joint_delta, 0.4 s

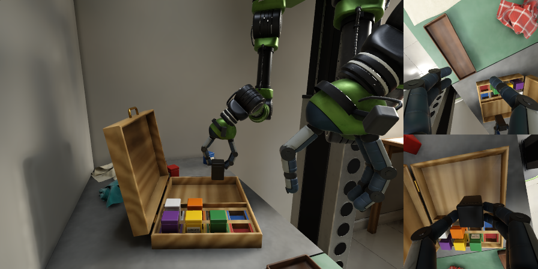R joints -53 2 105 -43 -87 -116, 409 62 146, 12 -4 -99, -95 27 -12, 39, tips 0 -28 145, 12 28 146, -12 28 146. L joints 53 8 117 48 -109 121, 397 490 255, 8 -5 -100, 86 -49 9, 69, tips 0 43 145, 12 -42 146, -12 -43 146. Torso joints 728. Base. Camera 639 715 399, -25 -94 -22, -97 26 0

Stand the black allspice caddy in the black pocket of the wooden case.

R460650284490531564485t500510498i500491498m500491498 L500500501500500500501t500500500m500499500 B500500500
